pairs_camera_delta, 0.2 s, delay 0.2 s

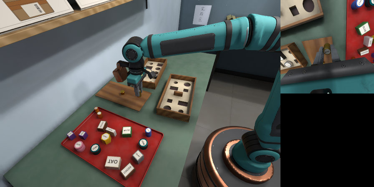R -7 -7 701, 7 75 66, -42 62 -66, 22. Base. Camera 584, -7 -75 -66

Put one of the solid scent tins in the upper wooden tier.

position x=+88 y=-55 z=+51 rotation rx=+0.5 ry=-1.0 rz=-1.2 grip=-22 | base forward=+0 left=+0 turn_left=+0.0
